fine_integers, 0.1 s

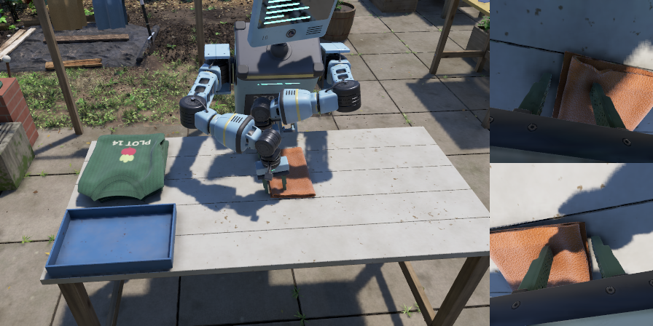R 582 -54 820, -1 16 -99, 2 -99 -16, 54. L 378 -60 822, 0 15 -99, -1 99 15, 54. Base. Camera 1648 -235 1798, -78 5 -63, 7 100 0
58186,-5377,82027,-29761,-317,82,5410,37840,-5981,82153,-178,31285,2296,5434,0,0,0

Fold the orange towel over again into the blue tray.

58186,-5372,81628,-29808,-319,87,5413,37839,-5980,81653,-174,31277,2296,5434,-2,16,0
